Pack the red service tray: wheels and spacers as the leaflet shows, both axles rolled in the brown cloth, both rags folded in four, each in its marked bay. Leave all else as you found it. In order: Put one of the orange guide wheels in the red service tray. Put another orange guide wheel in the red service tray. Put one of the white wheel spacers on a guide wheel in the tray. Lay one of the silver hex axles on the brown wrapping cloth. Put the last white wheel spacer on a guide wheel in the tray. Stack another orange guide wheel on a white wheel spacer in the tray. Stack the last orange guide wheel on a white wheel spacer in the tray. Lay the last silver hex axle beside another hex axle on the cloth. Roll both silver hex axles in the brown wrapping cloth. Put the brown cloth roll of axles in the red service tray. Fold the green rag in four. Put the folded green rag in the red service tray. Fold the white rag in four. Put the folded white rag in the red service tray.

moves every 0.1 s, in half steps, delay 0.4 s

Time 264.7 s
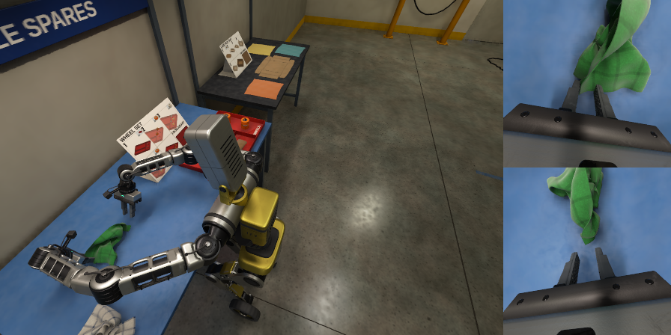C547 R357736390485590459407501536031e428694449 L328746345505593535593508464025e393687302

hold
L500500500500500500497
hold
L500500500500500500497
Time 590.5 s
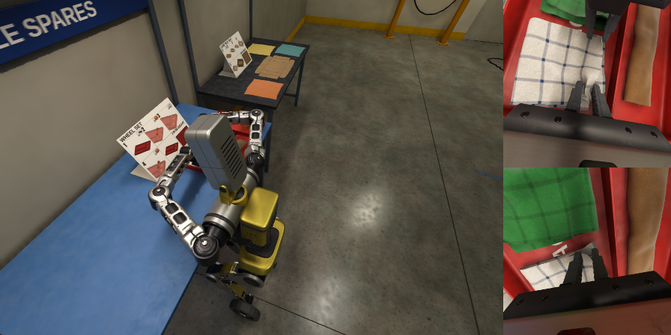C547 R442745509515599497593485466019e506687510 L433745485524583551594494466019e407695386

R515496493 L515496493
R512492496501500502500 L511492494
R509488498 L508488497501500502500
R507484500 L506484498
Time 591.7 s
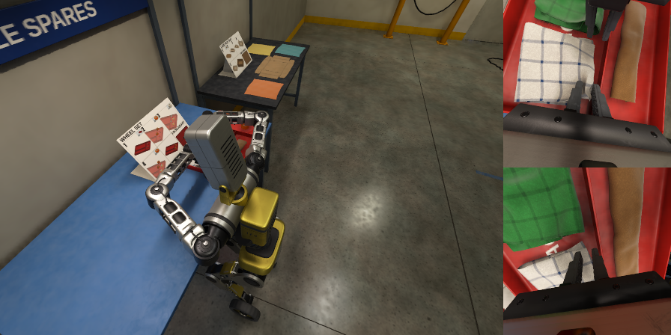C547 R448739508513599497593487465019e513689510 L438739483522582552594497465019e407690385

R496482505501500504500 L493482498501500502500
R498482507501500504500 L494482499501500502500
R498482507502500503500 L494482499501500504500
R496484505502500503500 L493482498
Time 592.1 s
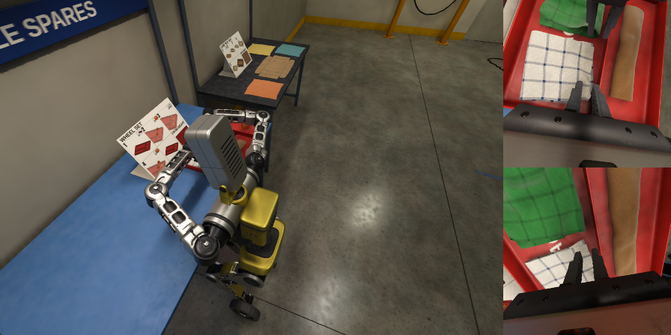C547 R447734508510599498593490465019e514689510 L438735482520583553594499465019e407687384

R496488505 L495486496
R498490504500500503500 L496490498501500502500
hold
R500498500500500500500
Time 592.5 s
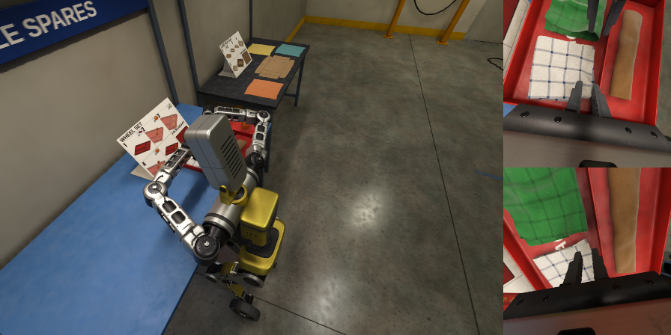C547 R447731510507600500593493465019e514689510 L437731482518583553594502465019e406685383

hold
hold
R503494508500500503540 L498496497500500500540
R505486516498500504540 L495490491498500501540
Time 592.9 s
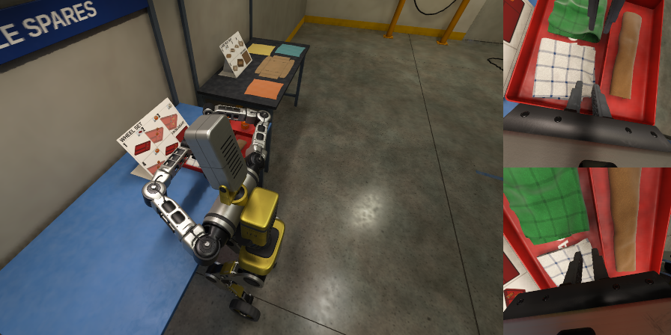C547 R446729510505600500594495465019e514689510 L436729482518582554594503465019e406683382

R507478525496500505540 L491482485500500503540
R507474532496500508540 L488478481499500506540
R508470534497500510540 L487478480499500506540
R508470534496500508515 L490478480499500506522
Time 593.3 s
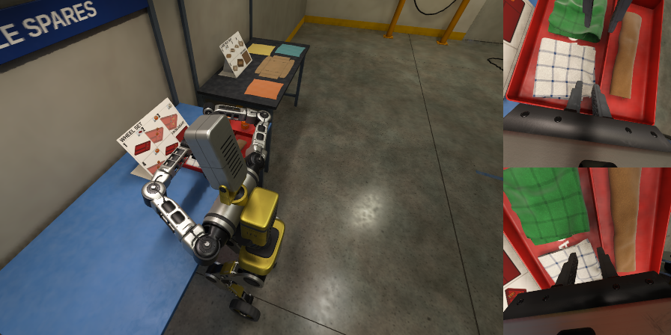C547 R447728511505600499594496465052e514689509 L435728481518583554594503465034e406683382

R508470534496500508500 L487478480
R508470534496500508500 L487478480498500504500
R508470534495500509500 L489476479499500506500
R508470534495500509500 L490476480499500506500
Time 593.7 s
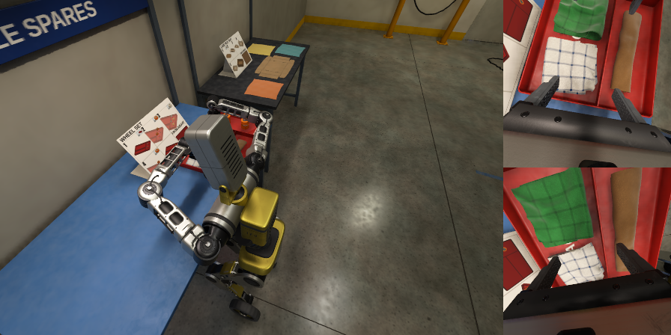C547 R448723517499600497594499465104e517690509 L433724478515583553594505465099e404680379

R508470534496500508500e499488498 L488478481
R507472532499498508500e503488498 L488480481498500504500
R507476525498498507500 L491484485
R505486516498500504500 L494488489500500503500
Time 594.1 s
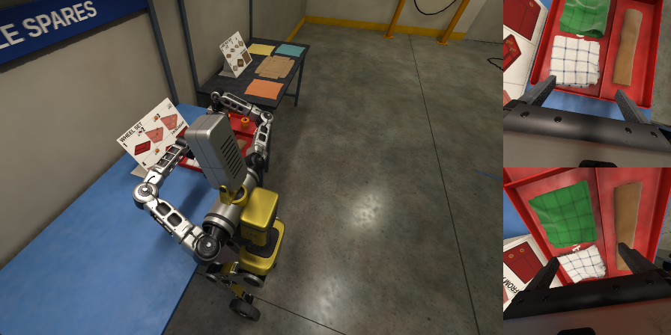C547 R450715526492599492594505465110e517690509 L431719472511584553593509465110e402676375

R502494509 L496494495
L499498498
hold
R500500500
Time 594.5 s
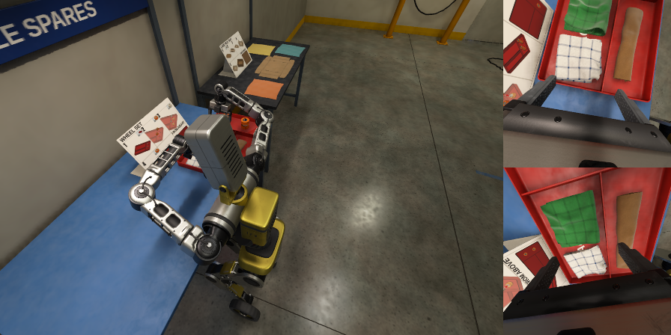C547 R452710532486599489594509466110e517687509 L428714469509585552593511465110e401673371

hold
L500500500
B497500500
B488500500
B476500500
B464500500
B453500500
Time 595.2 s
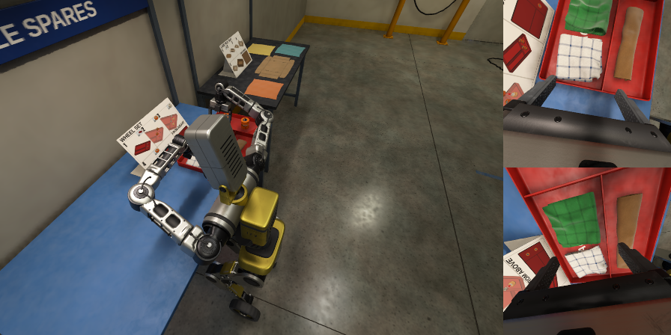C547 R452709533486598490593510466110e517687509 L428714468509585552593512466110e401672371

B445500500
B440500500
B437500500
B437500501
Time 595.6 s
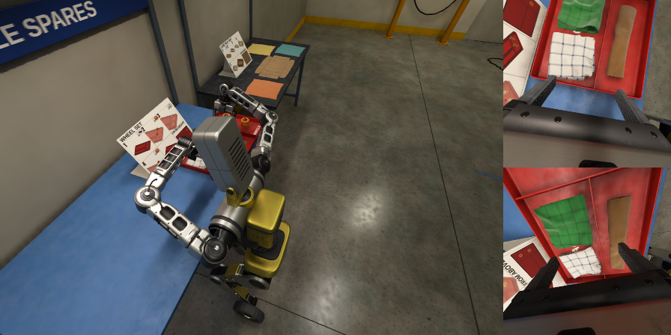C547 R461709529486599490593509466110e526687505 L437714465509585552593511466110e410672367

B440500501
B445500500
B452500500
B461500500
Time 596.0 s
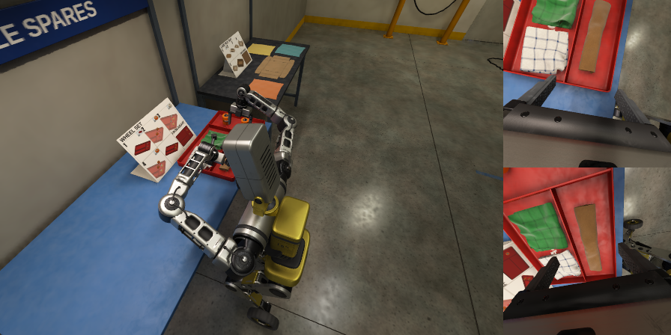C547 R485709520486599490593510466110e550687496 L461714455509585552593512466110e434672358

B472500500
B485500500
hold
hold
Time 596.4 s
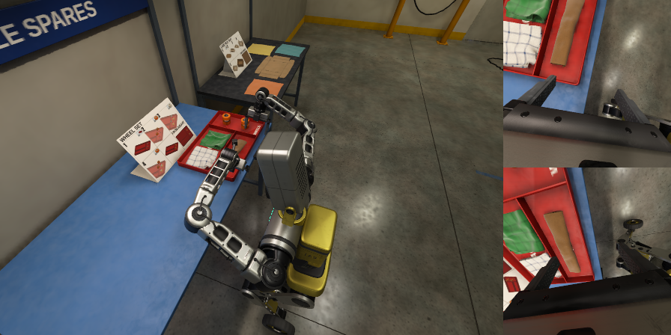C547 R508709511486598490593510466110e573687487 L484714446509585552593512466110e457672349

hold
hold
hold
hold
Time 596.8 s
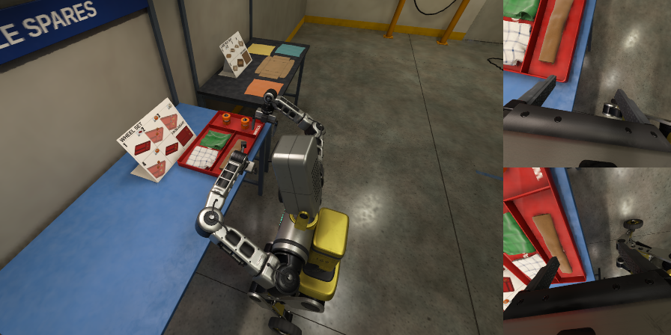C547 R515709508486598490593510466110e580687484 L491714443508585552593512466110e464672346

hold
hold
hold
hold
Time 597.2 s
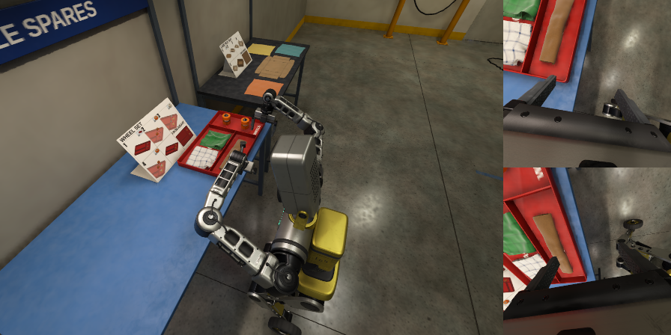C547 R515709508486598490593510466110e580687484 L491714443509585552593512466110e464672346

hold
hold
hold
hold
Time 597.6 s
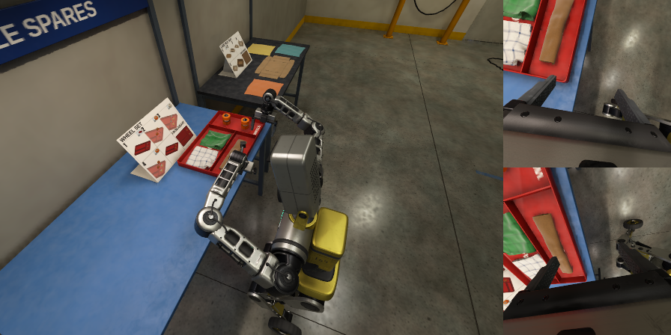C547 R515709508486598490593510466110e580687484 L491714443509585552593512466110e464672346

hold
hold
hold
hold
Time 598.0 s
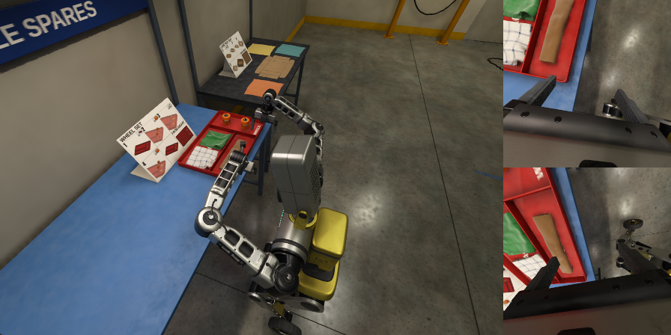C547 R515709508486598490593510466110e580687484 L491714443509585552593512466110e464672346

done
